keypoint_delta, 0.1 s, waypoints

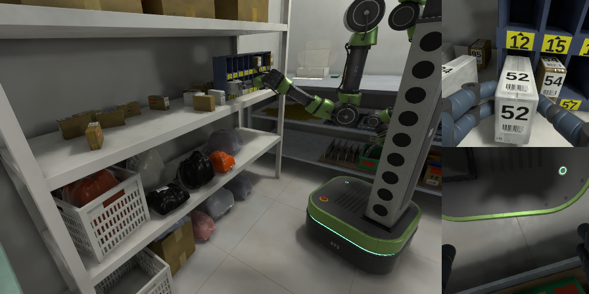R 914 668 1176, 0 100 0, -59 0 80, 126, tips 0 -75 146, 12 74 147, -12 74 147. L 108 203 1253, -77 21 60, 61 0 79, 35, tips 0 27 145, 12 -26 146, -12 -26 146. Base. Camera 1114, -2 41 91, 100 6 0

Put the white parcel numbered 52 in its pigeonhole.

R501500500 L470505521492499490509499514t500492498i500507498m500507499 B500501500
